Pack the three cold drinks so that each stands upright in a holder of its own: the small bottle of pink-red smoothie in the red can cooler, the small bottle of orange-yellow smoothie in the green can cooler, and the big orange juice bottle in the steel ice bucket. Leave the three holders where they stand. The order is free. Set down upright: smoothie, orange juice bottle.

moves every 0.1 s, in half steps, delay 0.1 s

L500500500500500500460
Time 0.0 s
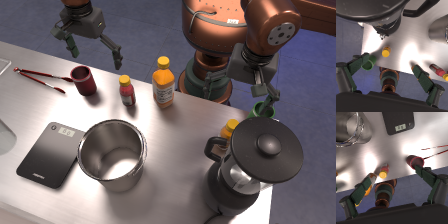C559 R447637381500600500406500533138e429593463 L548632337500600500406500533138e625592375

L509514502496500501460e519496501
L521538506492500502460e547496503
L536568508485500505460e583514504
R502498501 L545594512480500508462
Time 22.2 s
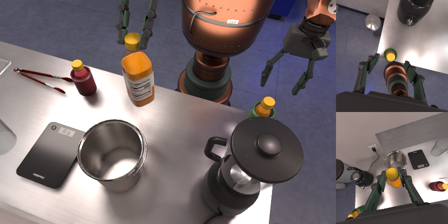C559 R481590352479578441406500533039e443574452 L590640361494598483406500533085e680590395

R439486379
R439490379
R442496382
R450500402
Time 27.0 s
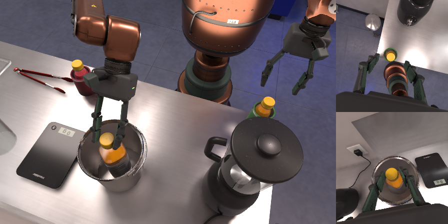C559 R462642316479576439405500532053e447601438 L590640361494598483406500533085e680590395

hold
R501490502500500500531
R501468502
R500438500
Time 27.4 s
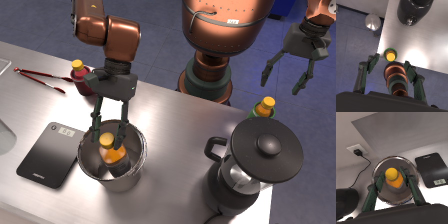C559 R462642316479576439405500532054e447601438 L590640361494598483406500533085e680590395

R500406500
R501396502
R501408502
R501438502
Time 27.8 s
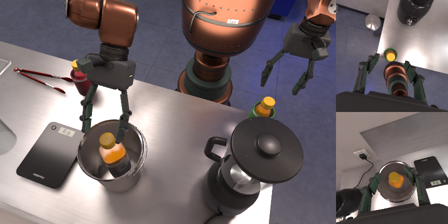C559 R462628316479576439405500532084e449594437 L590640361494598483406500533085e680590395

R500468500
hold
R500496500
hold
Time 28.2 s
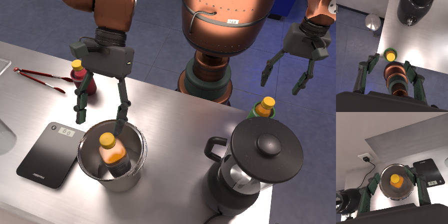C559 R462620316479577439405500532085e451591437 L590640361494598483406500533085e680590395

hold
hold
hold
R498500499
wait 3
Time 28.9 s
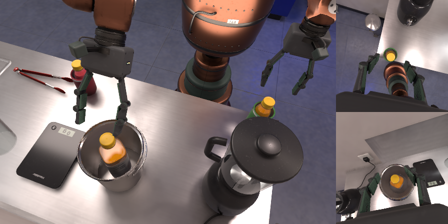C559 R462620316479576439405500532085e451591437 L590640361494598483406500533085e680590395

hold
hold
hold
hold
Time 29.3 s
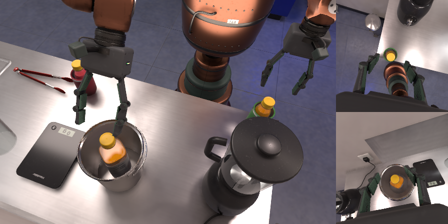C559 R462620316479576439405500532085e451591437 L590640361494598483406500533085e680590395

hold
hold
hold
hold
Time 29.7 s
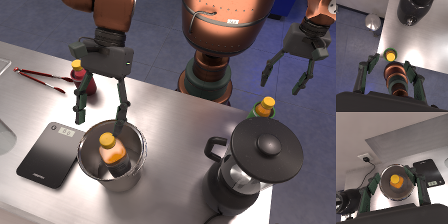C559 R462620316479576439405500532085e451591437 L590640361494598483406500533085e680590395

done
